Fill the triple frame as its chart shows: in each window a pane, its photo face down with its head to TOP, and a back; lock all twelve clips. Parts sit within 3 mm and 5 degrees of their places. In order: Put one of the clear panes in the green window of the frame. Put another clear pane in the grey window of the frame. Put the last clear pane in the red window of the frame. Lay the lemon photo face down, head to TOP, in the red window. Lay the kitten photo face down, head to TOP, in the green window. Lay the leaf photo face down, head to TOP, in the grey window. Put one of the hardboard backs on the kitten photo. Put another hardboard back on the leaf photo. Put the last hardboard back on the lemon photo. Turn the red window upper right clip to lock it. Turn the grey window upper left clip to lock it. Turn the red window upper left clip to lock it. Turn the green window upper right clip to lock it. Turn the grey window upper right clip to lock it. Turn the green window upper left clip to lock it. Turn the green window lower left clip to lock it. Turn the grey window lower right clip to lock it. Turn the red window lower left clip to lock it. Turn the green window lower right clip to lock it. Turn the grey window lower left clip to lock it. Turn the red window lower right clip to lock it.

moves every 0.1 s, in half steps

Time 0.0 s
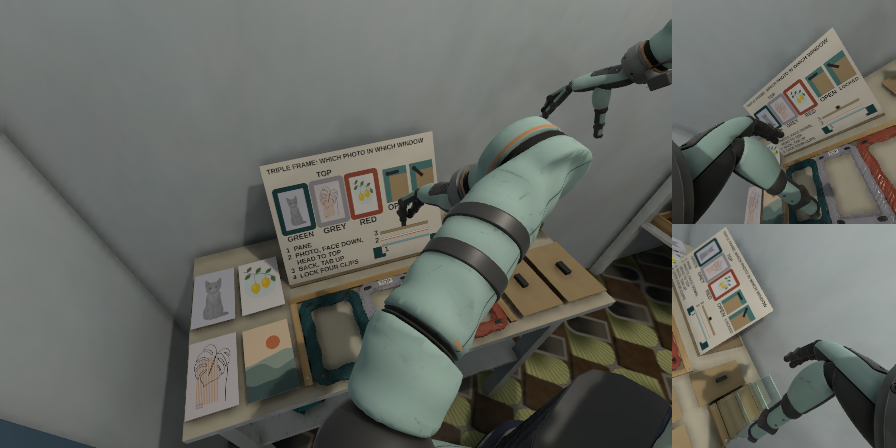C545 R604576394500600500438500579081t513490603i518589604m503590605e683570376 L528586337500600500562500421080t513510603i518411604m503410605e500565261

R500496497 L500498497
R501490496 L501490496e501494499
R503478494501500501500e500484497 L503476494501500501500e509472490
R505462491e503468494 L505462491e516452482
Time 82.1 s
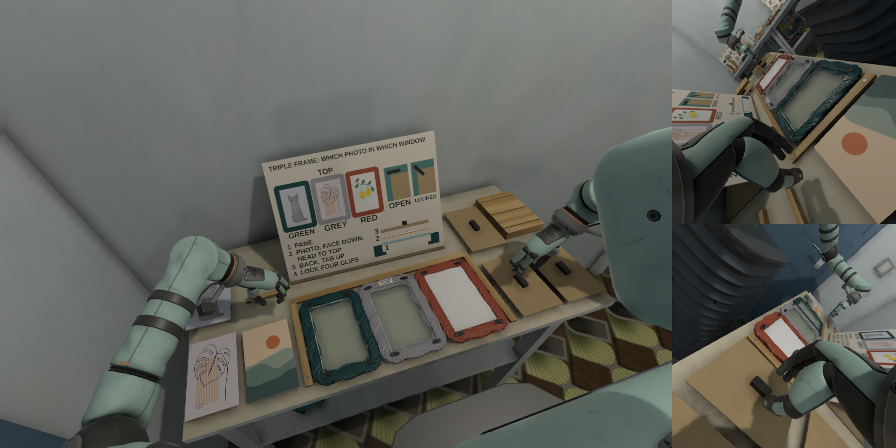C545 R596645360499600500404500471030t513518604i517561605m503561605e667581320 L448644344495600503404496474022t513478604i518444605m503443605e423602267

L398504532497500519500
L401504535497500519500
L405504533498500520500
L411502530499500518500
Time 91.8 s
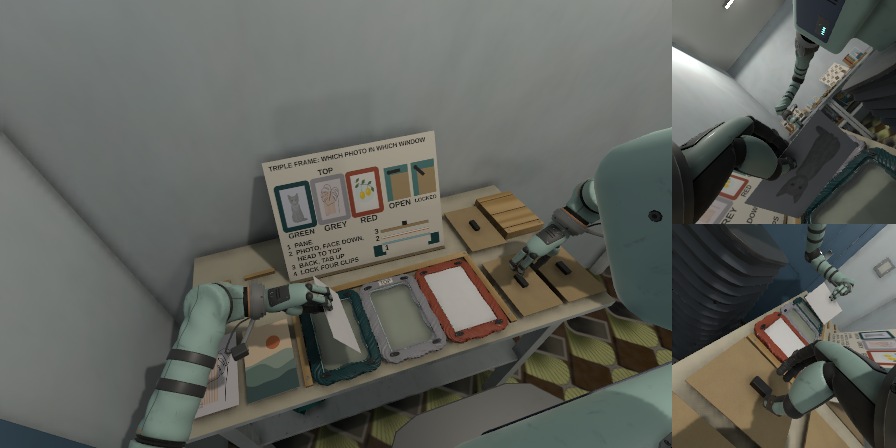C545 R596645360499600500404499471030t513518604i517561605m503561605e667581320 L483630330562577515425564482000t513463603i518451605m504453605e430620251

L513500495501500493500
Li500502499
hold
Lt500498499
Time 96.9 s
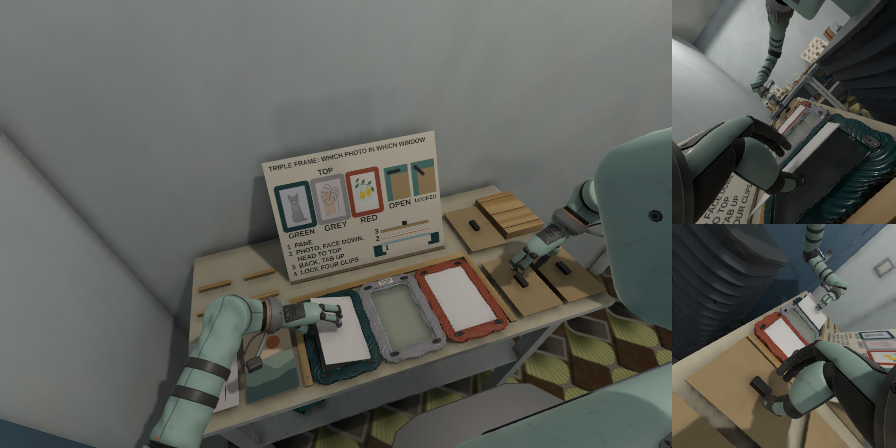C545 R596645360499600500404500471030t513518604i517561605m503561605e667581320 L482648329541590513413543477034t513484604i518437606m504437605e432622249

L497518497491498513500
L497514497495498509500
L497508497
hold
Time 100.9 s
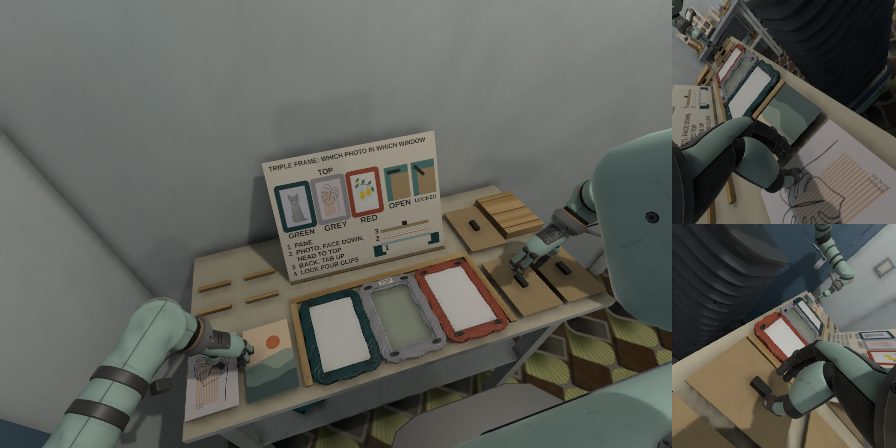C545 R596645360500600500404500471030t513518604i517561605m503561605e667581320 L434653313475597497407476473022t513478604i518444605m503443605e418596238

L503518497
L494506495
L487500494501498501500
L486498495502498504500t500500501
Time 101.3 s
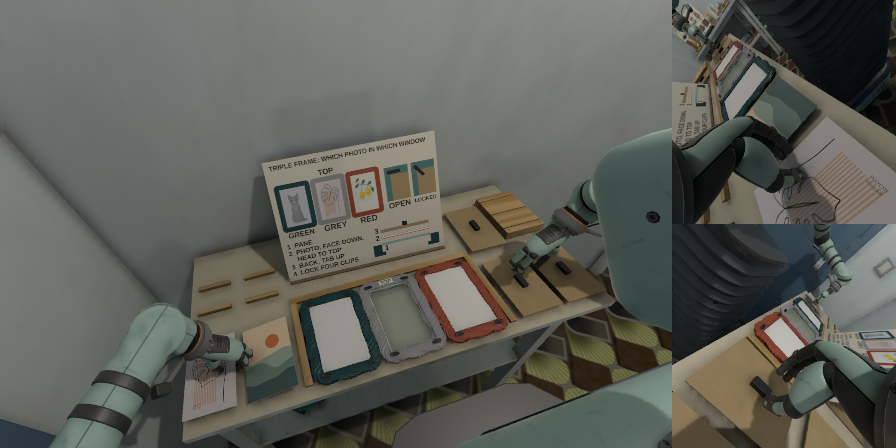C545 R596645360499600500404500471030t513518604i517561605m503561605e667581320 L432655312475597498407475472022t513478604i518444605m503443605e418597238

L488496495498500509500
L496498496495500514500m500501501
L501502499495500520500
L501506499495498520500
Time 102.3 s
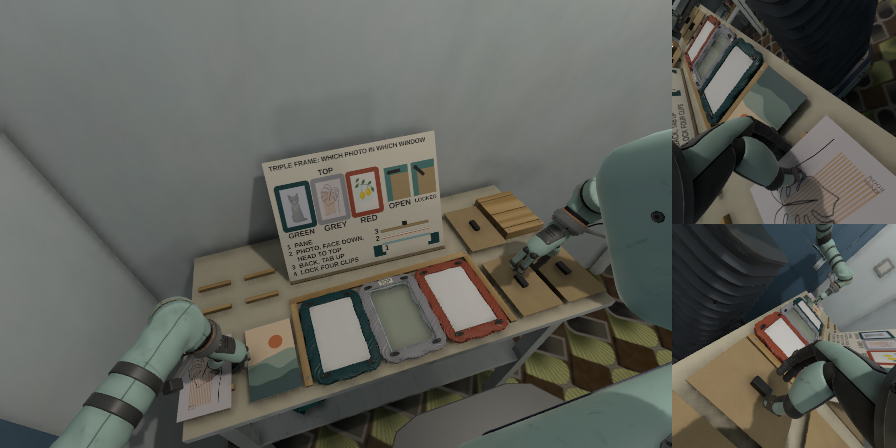C545 R596645360499600500404499471030t513518604i517561605m503561605e667581320 L430656312458591493413458473020t513477605i518445605m503444606e418596240

Lt500494500m500506500
L499502499t500494500i500504501m500506500
Lt500493499i500499500m500501499
Lt500492499
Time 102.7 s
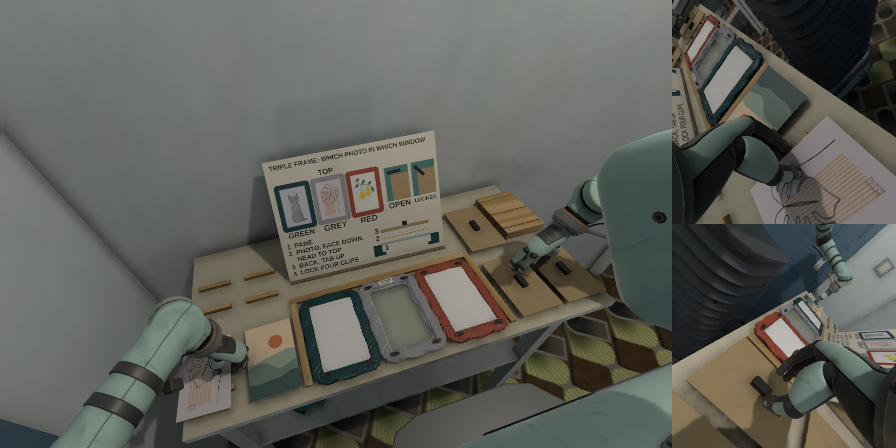C545 R596645360499600500404499471030t513518604i517561605m503561605e667581320 L430656312458590493414458473013t513475606i518448606m503449606e418596240

Lt500490499
hold
L500504497t500490499
Lt500491497i500503499m500502499
hold
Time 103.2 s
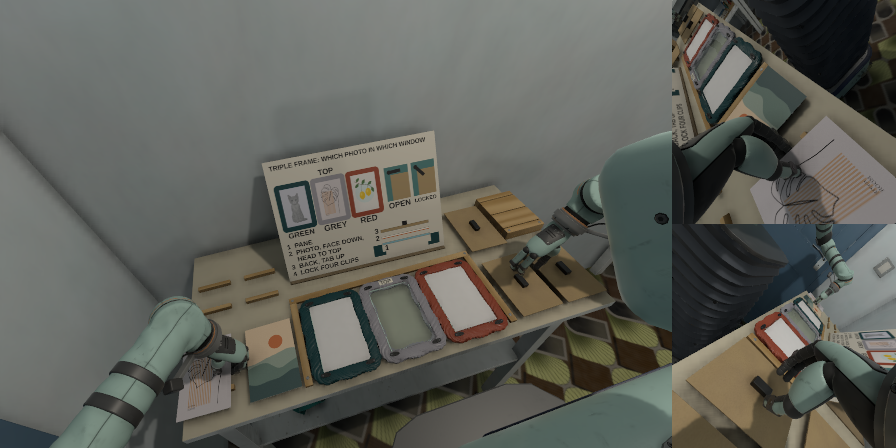C545 R596645359499600500404499471030t513518604i517561605m503561605e667581320 L430656311457590492414457473013t512473606i518447605m503447606e418596240

hold
hold
hold
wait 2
L499504499498500509500
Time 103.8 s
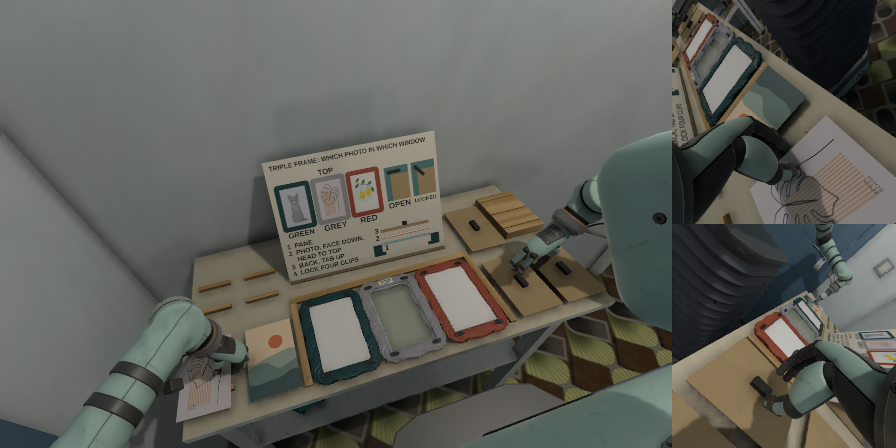C545 R596645359499600500404499471030t513518604i517561605m503561605e667581320 L430656311456590492415456473013t512473606i518447605m503447605e418596240

L499502499495500517500
L497502497494500519500
L497500497495500520500
L497498497495498520500
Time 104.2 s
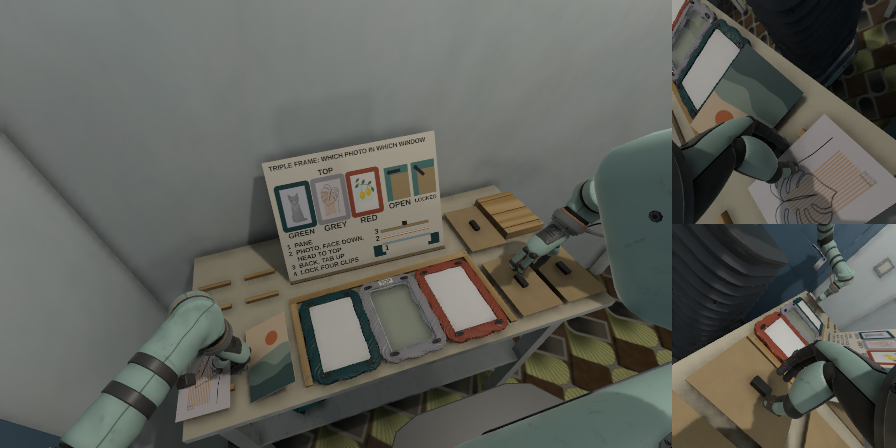C545 R596645360499600500404499471030t513518604i517561605m503561605e667581320 L429656311443581488423442475006t512468604i518448605m503449605e417595243

L497498497495498517500
L497496497496500513500
L497494497498500509500t501498500i500502500
L496492496m500501500
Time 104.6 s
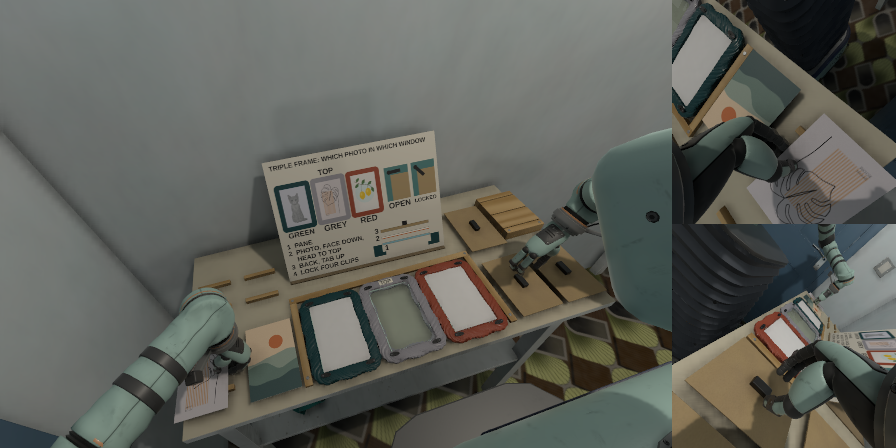C545 R596645360499600500404500471030t513518604i517561605m503561605e667581320 L428655311436576486428435476004t513466604i518449605m503449605e417595246

L496488496499500501500
L496486496500500500500t500499500
L496484496501500496500i500502500
L494482497502500491500t500498499i500501500
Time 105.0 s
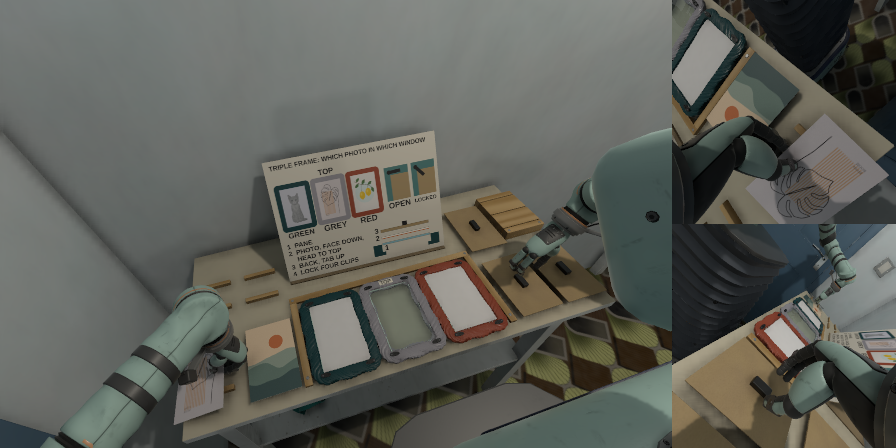C545 R596645360499600500404500471030t513518604i517561605m503561605e667581320 L427652311437577486427436476003t513466604i518450605m503450605e417593245

L494482497502500489500
L494480497502500489500m500501500
L496480496502500491500
L497486497503500494500t500499500
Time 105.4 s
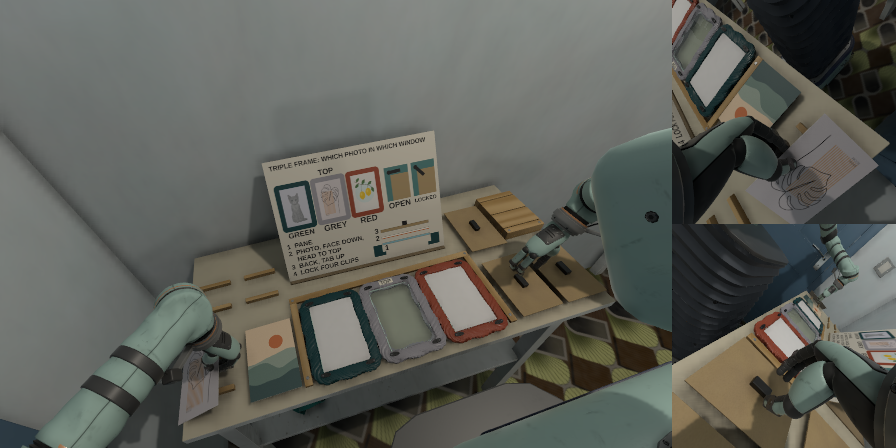C545 R596645360499600500404500471030t513518604i517561605m503561605e667581320 L426649310443582488422442475001t513464603i518451605m503450605e416589243

hold
hold
hold
Lt500498499i500501499
Lt500497499
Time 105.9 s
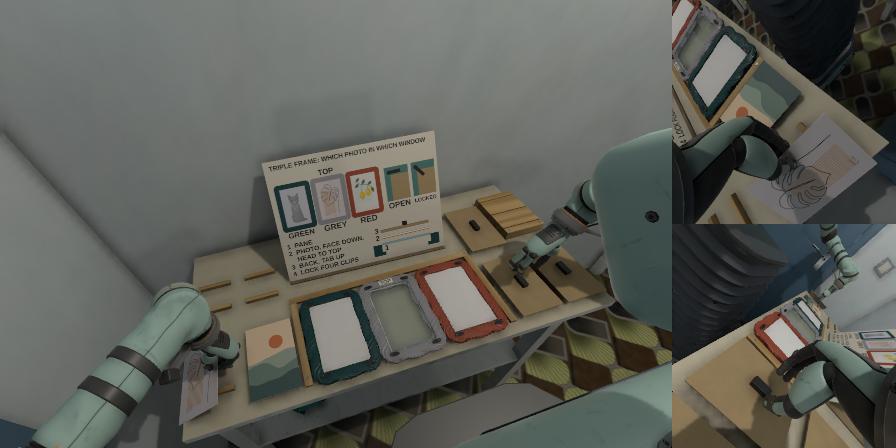C545 R596645360499600500404500471030t513518604i517561605m503561605e667581320 L426649310444582488422443475000t513463603i518451605m503450605e416589242

L500490497m500501499
L500482497i500501500
L500472497
L501464499m500501500
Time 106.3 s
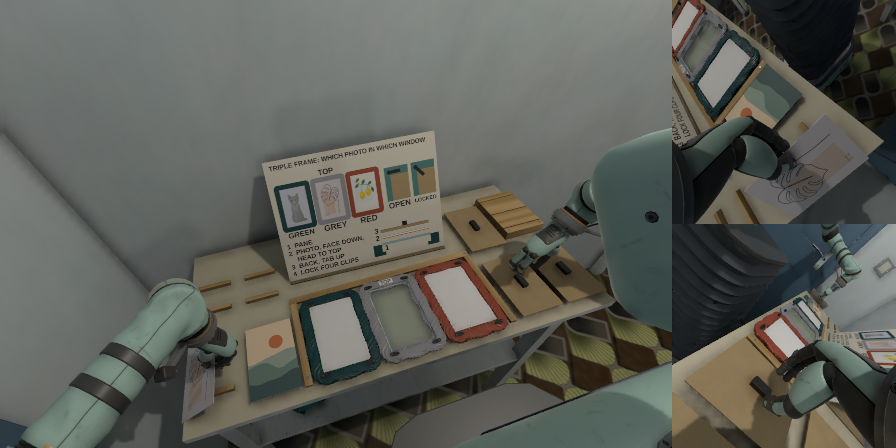C545 R596645360499600500404500471030t513518604i517561605m503561605e667581320 L426645310444582488422443474000t513463603i518451605m503450604e415586242

L506458500
L513458501e497484506
L511458502501500490500e499486501
L508460500502500480500
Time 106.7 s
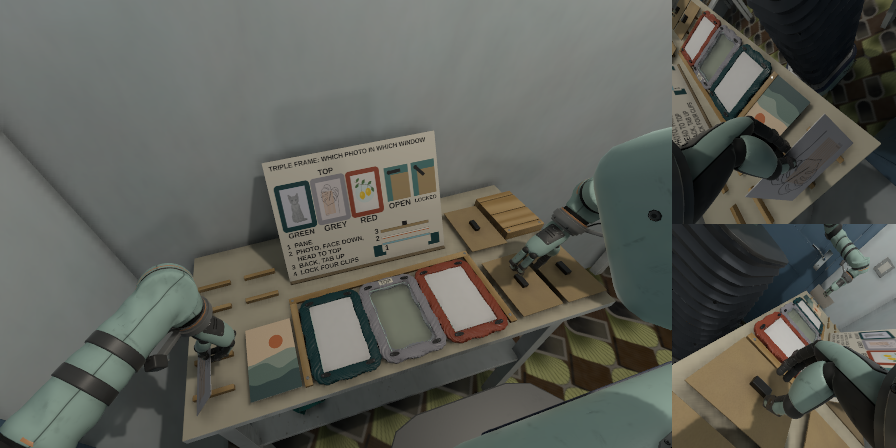C545 R596645360499600500404499471030t513518604i517561605m503561605e667581320 L428636311448585489419447474000t513463603i518451605m503451605e415582242

L504460498504500471500
L501462499507502466500
L500464500507502463500
L504468501505500464500
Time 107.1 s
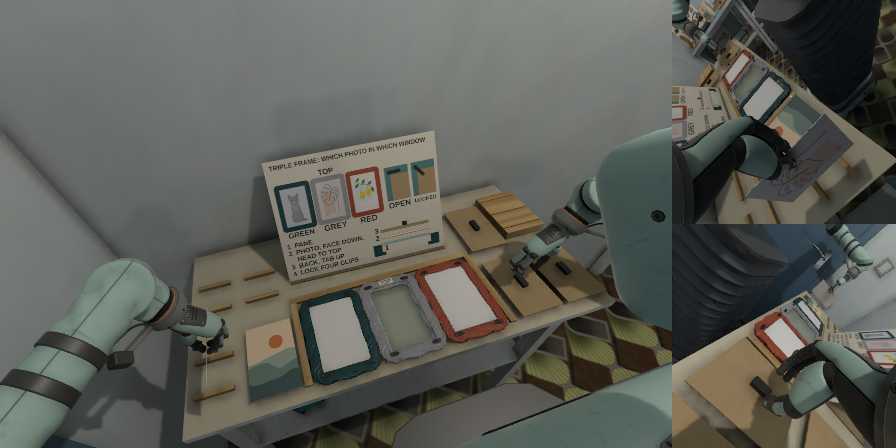C545 R596645359499600500404499471030t513518604i517561605m503561605e667581320 L429628311471596493408471473000t513463603i518451605m503451605e415577239

L524478506504500469500
L547488513506500473500
L575496522506502473500
L592500527507502471500
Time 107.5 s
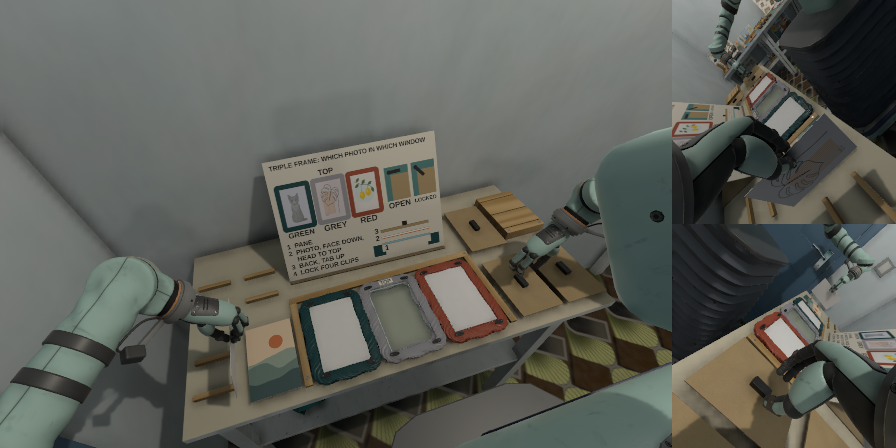C545 R596645360500600500404500471030t513518604i517561605m503561605e667581320 L442627316493600497404492473000t513463603i518451605m503451605e415581241

L598502529508502470500
L601502529508500470500
L602504530508500470500i500502500
L602504530508502470500e523574537
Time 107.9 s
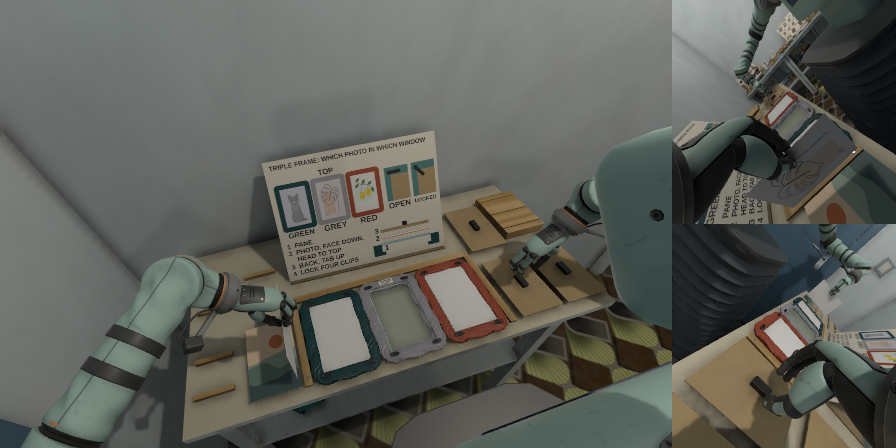C545 R596645360500600500404500471030t513518604i517561605m503561605e667581320 L465628323515599503405515474000t513463603i518451605m503451605e417593247

L602504530510502468500
L601502529510500468500
L601502529508500470500
L602504530508502470500
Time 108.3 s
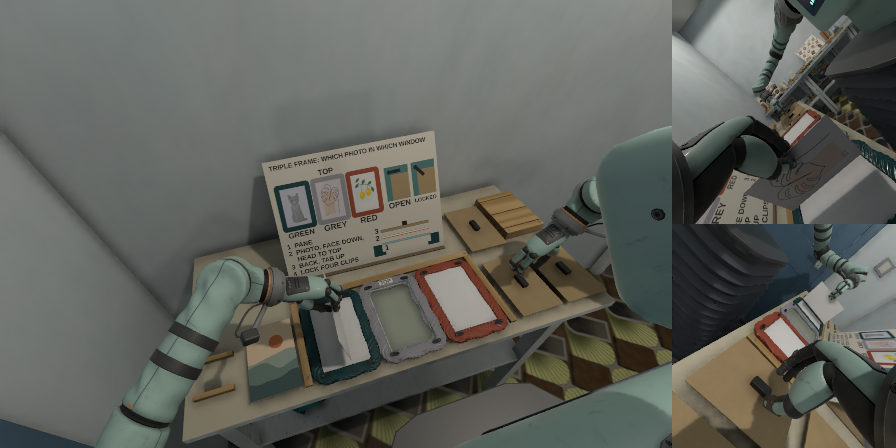C545 R596645360500600500404500471030t513518604i517561605m503561605e667581320 L488629330538592508411538477000t513463603i518452605m503451605e424609256

L602504530510502468500
L601506529511500470500
L596506528510500471500
L589504527507500474500
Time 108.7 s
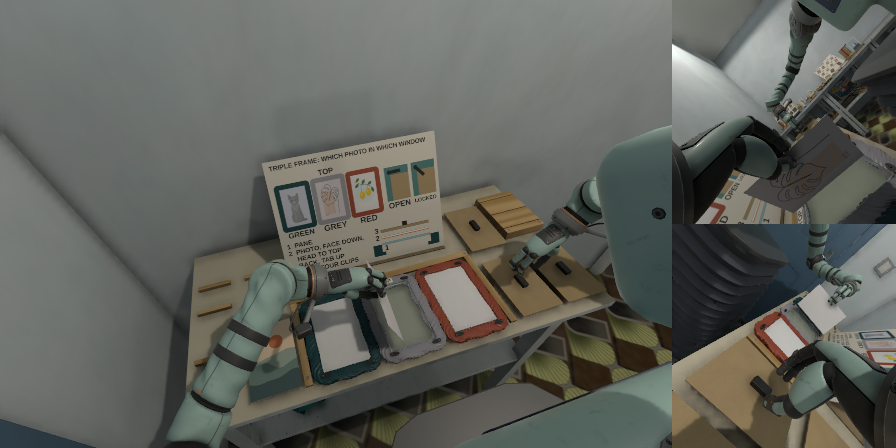C545 R596645360499600500404500471030t513518604i517561605m503561605e667581320 L510630337557581513421559481000t513463603i518452605m503451605e437623264

L569502519506500481500
L544502511504500487500
L521500503
L504498498503498497500
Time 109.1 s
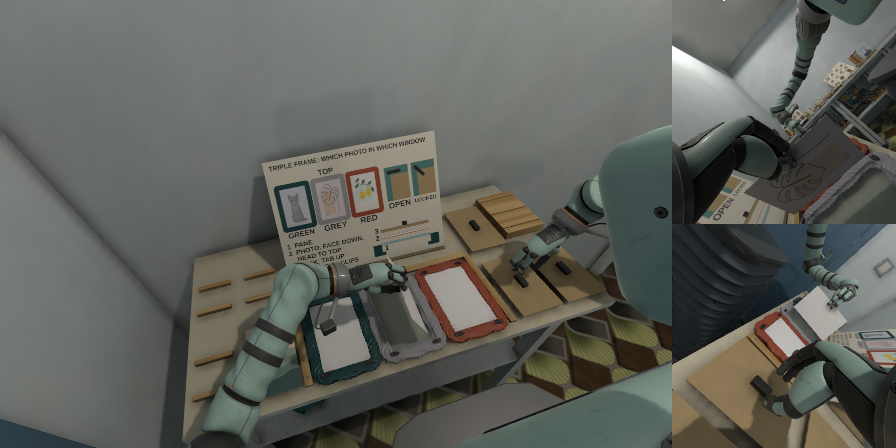C545 R596645360499600500404499471030t513518604i517561605m503561605e667581320 L519630340564576515426565482000t513463603i518452605m503451605e445629268

hold
hold
hold
hold
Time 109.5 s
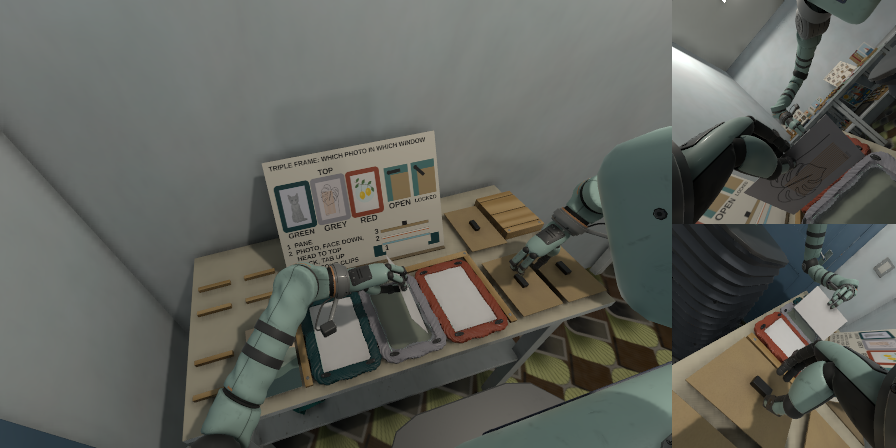C545 R596645360499600500404499471030t513518604i517561605m503561605e667581320 L519630340564575516427566482000t513463603i518452605m503451605e445630267

hold
L499510499498500493500i499502499
L496520499495498485500
L496522496492496482500
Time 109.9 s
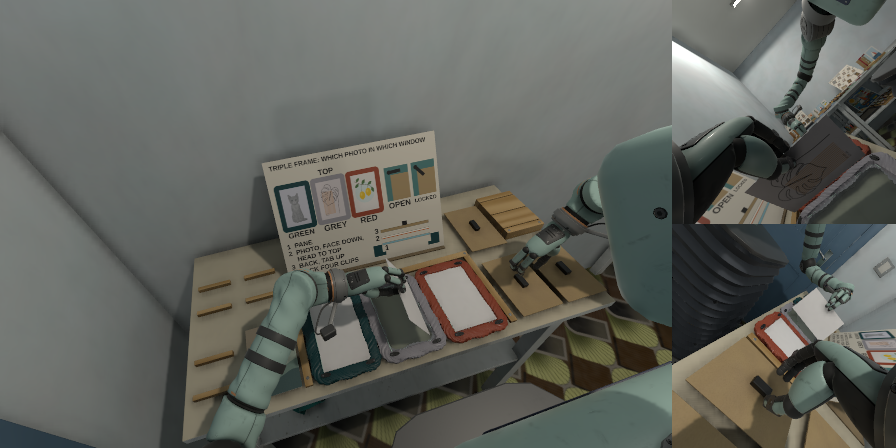C545 R596645360499600500404499471030t513518604i517561605m503561605e667581320 L519633340569571514432570480000t513463603i517452605m503451605e447632266

L496524496494496483500
L497520497
L499514499
L499506504
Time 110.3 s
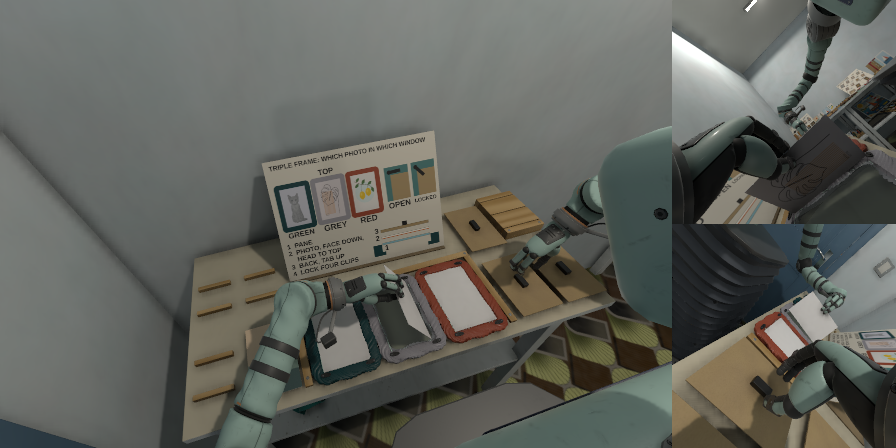C545 R596645360499600500404499471030t513518604i517561605m503561605e667581320 L518638340573567514436574478000t513463603i517452605m503451605e450635263

L499502504
L503504497504496501500
L509506490511494502500
L511504491509496502500
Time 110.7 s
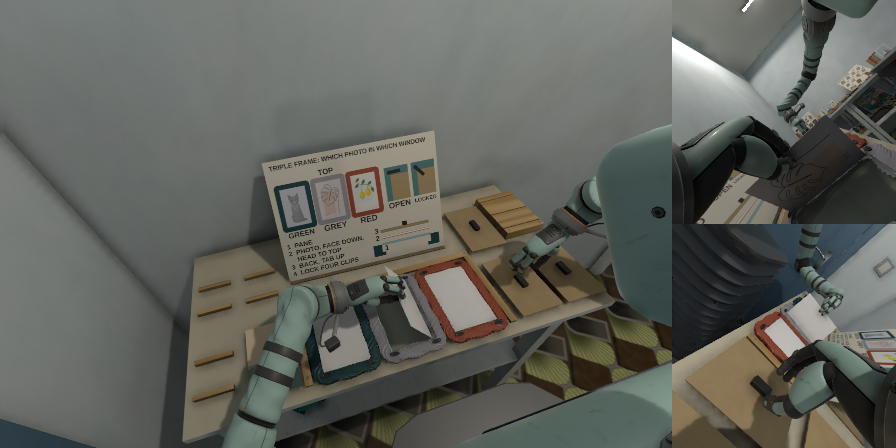C545 R596645360499600500404499471030t513518604i517561605m503561605e667581320 L520639340572567519436574479000t513463603i517452605m503451605e452636261

L510498495
L511496499
L510498501t500499500i500501500
L506498500
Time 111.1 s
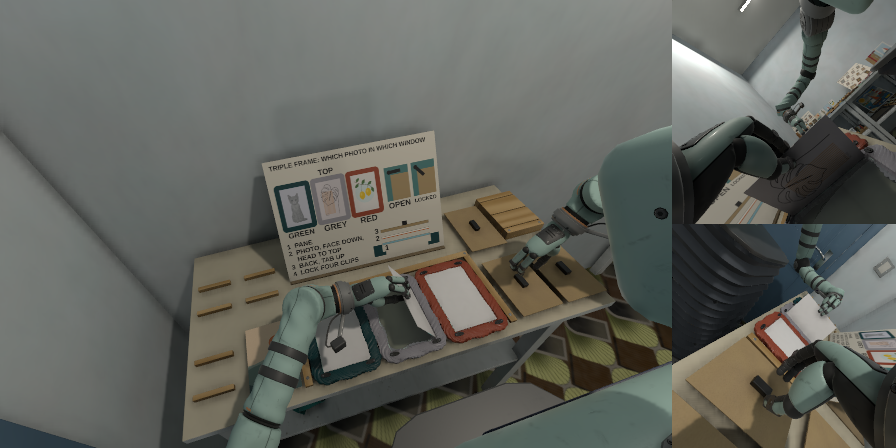C545 R596645360499600500404499471030t513518604i517561605m503561605e667581320 L522639340571567519436574479000t513463603i517452605m503451605e453637261

L503498500t500501500i500499500m500499500
L501500499i500499500m500498500
L501500499t500502500i500498500m500497500
L501500499t500503500i500497500m500497500
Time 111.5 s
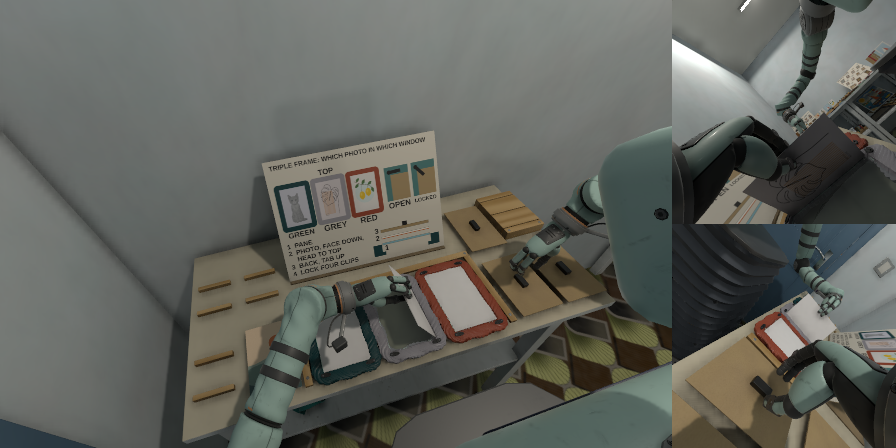C545 R596645360499600500404499471030t513518604i517561605m503561605e667581320 L523640340571567519436574479002t513464603i517450605m503449605e453637262

Lt500508500i500495500m500495500
Lt500509500m500497500
Lt500509501
hold
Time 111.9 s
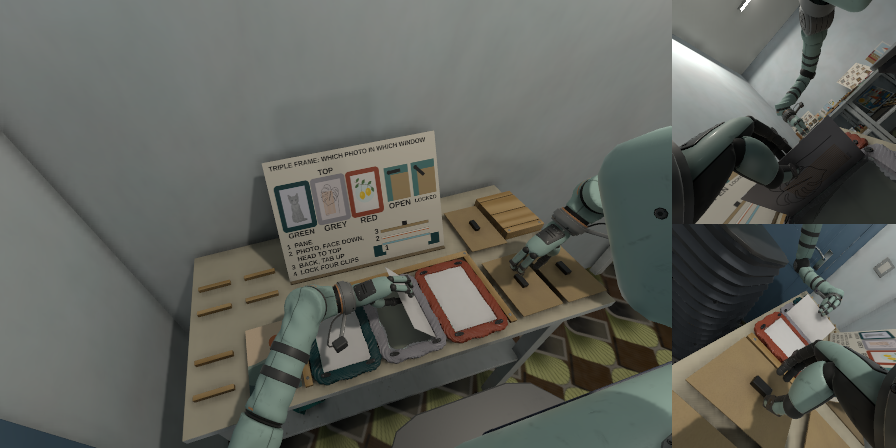C545 R596645360499600500404499471030t513518604i517561605m503561605e667581320 L523640340571567519436574479015t512473604i517446605m503445605e453637262

hold
hold
L497498497499500507500t500503500i501498500m500498500
L496498496497500516500t500504500i501497500m500497500
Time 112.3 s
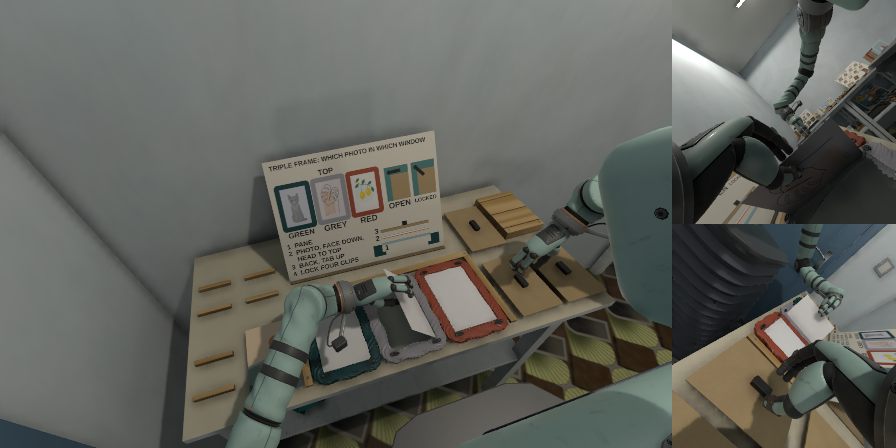C545 R596645360499600500404499471030t513518604i517561605m503561605e667581320 L522640340569570518433571479018t512476604i518445605m503445605e453637262

L493500496497500519500t500504500i500497500
L488502495497500519500t500503500i500497500m500498500
L486506495495502520500t500503500i500497500m500497500
L484508494495502520500t500503500i500497500
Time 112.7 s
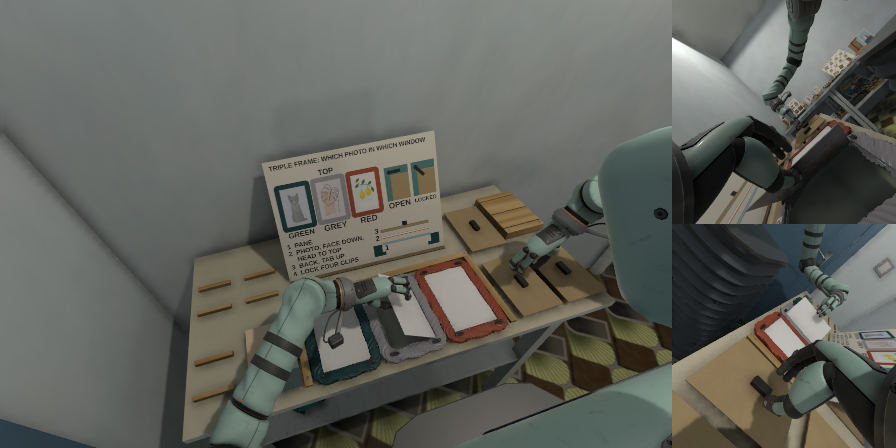C545 R596645360499600500404499471030t513518604i517561605m503561605e667581320 L519642340557580516423559477026t512480604i518441605m503441605e447632264

L486512495495500517500t500503500i500497500m500497500
L488518495495500517500t500503500i500497500m500497500
L491520495495502520500t501503500i500497500m500497500
L496520496495502520500
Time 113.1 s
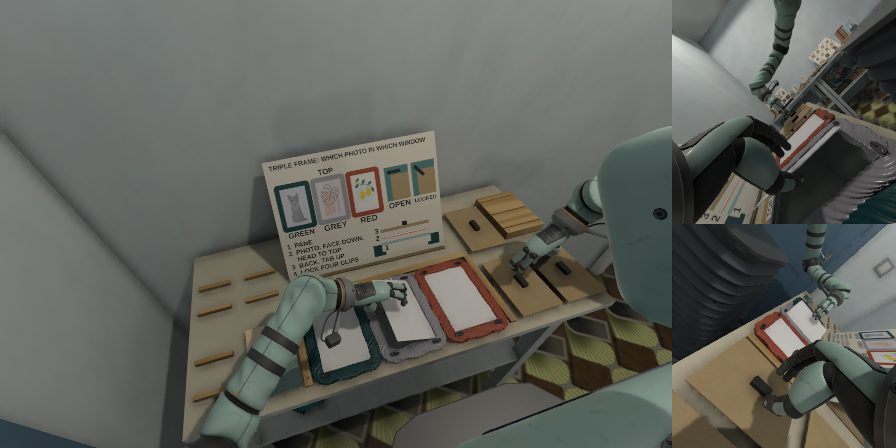C545 R596645360499600500404499471030t513518604i517561605m503561605e667581320 L517647339545588512415547475033t512483604i518438605m503438605e444629266

L497522497497500519500
L497520497497500519500t500501500
L496514496
L496508496
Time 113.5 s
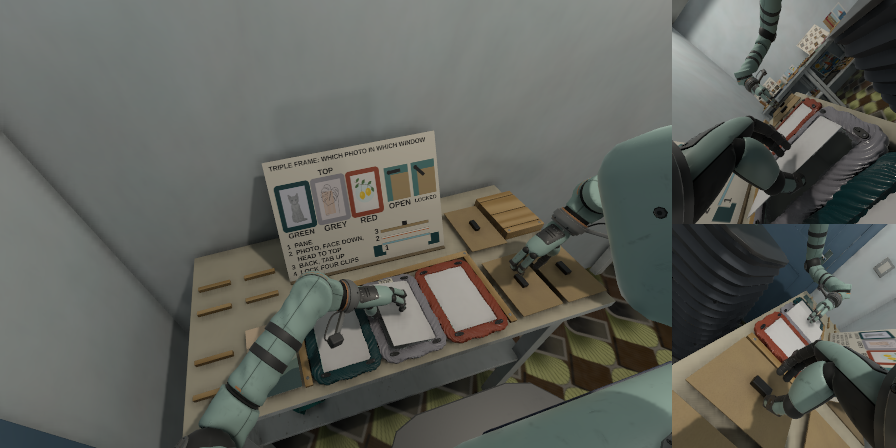C545 R596645360499600500404499471030t513518604i517561605m503561605e667581320 L516651339536593510411538475034t513484604i518437605m503437605e442627268

hold
L497498497
L494498495
L491498495
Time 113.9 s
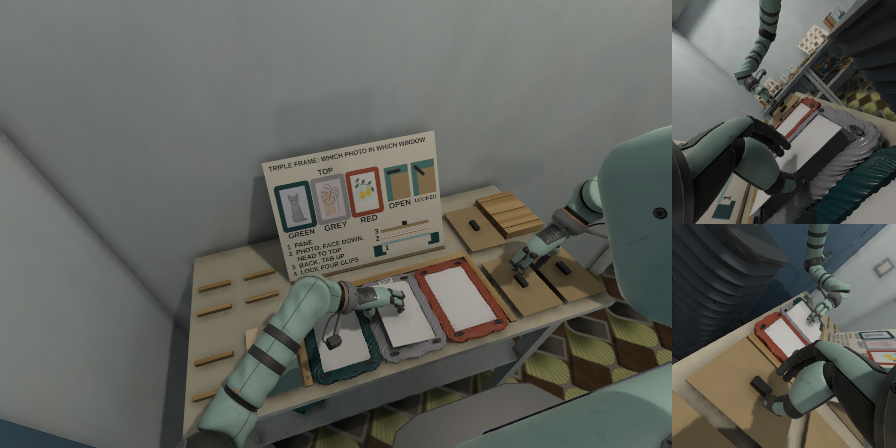C545 R596645360499600500404499471030t513518604i517561605m503561605e667581320 L515652338536593510411538475034t513484604i518437605m503437605e442627268

L488496495
L486496495
L486496495e497502494
L488494495
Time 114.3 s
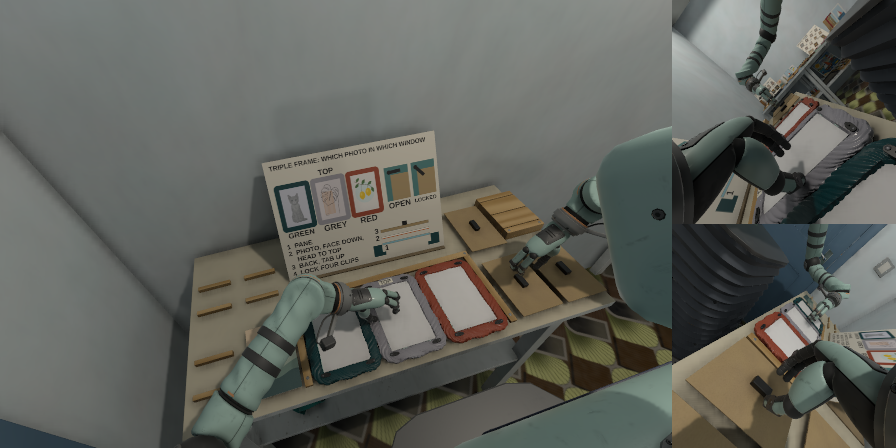C545 R596645360499600500404499471030t513518604i517561605m503561605e667581320 L512651337536593510411538475034t513484604i518437605m503437605e441627266

hold
hold
L500498497
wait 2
R495512493 L499480499
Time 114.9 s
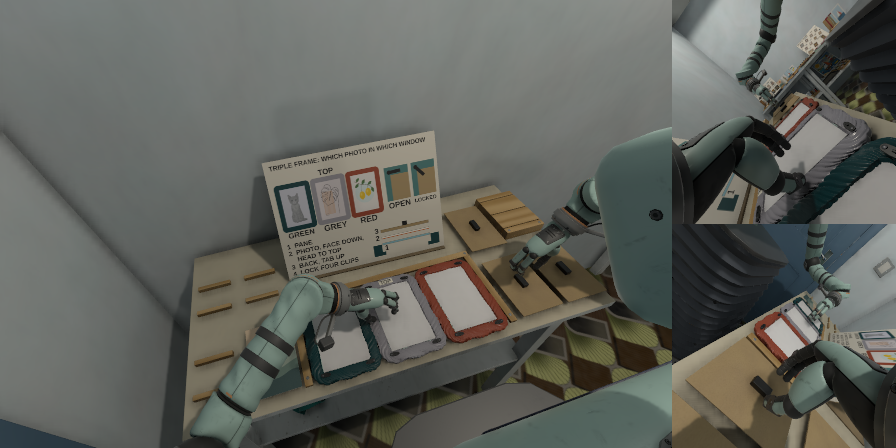C545 R596645360499600500404499471030t513518604i517561605m503561605e667581320 L512651337536593510411538475034t513484604i518437605m503437605e441627266

R491526489501500499500 L496464499
R494530492 L480460498
R497526494 L460460499
R498520496 L435466500
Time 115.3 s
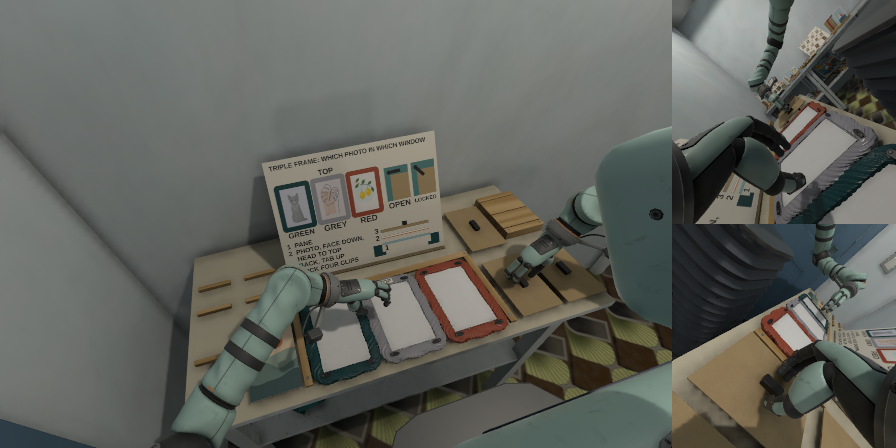C545 R595652358500600500404500471030t513518604i517561605m503561605e667585320 L506642338536593510411538475034t513484604i518437605m503437605e436622266

R499514499t500502500i500497500m500498500 L414474500
R499506499t500504500i500495500m500496500 L404476499
Ri500495500m500496500 L402478501
Rt500504500i500494500m500495500 L401478502499500501500
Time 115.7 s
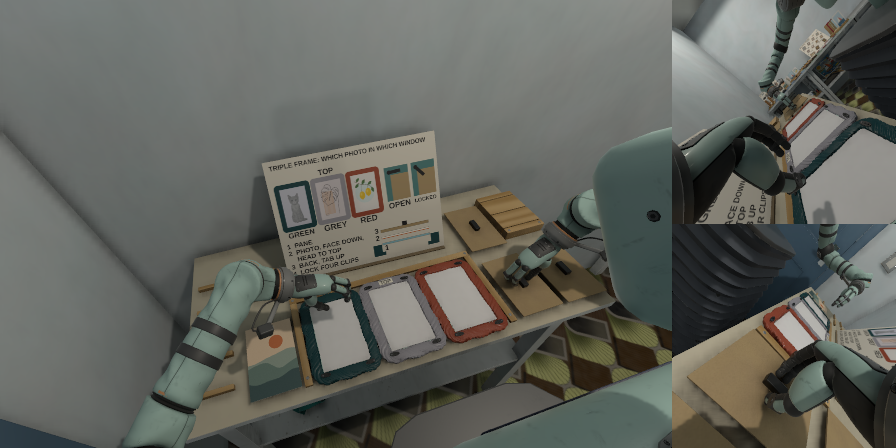C545 R594654358500600500404500471023t513521604i517557606m503557605e666587320 L484638338536593510411538475034t513484604i518437605m503437605e429615261

Rt500503500i500494500m500496500 L401476505500500503500
Rt500503500i500494500m500496500 L401476510502500507500
Rt500503500i500494499m500495500 L403480517503500511500
Rt500503500i500493499 L407482529507498520500
